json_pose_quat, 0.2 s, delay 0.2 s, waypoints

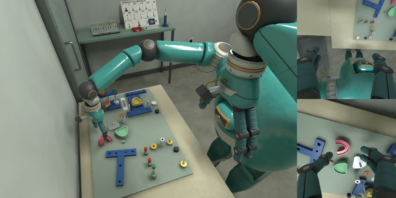R 639 -212 79, -1 1 -100, 28 -96 -1, 68, tips 0 -43 145, 12 43 146, -12 42 146. L 343 146 406, 0 0 -100, 0 -100 0, 126, tips 0 75 145, 12 -74 147, -12 -74 147. Base. Camera 565 336 707, -21 -72 -66, -95 30 -2
{"right": {"position": [0.639, -0.212, 0.079], "rotation": [0.003, -0.990, -0.144, 0.002], "gripper": 0.068, "thumb": [0.000, -0.043, 0.145], "index": [0.012, 0.043, 0.146], "middle": [-0.012, 0.042, 0.146]}, "left": {"position": [0.343, 0.146, 0.406], "rotation": [0.001, 1.000, 0.001, 0.001], "gripper": 0.126, "thumb": [0.000, 0.075, 0.145], "index": [0.012, -0.074, 0.147], "middle": [-0.012, -0.074, 0.147]}, "base": [0.000, 0.000, 0.000]}

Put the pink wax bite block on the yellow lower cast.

{"right": {"position": [0.639, -0.211, 0.053], "rotation": [0.003, -0.990, -0.144, 0.000], "gripper": 0.070, "thumb": [0.000, -0.044, 0.145], "middle": [-0.012, 0.043, 0.146]}, "left": {"position": [0.342, 0.145, 0.406], "rotation": [0.001, 1.000, 0.000, 0.000]}}
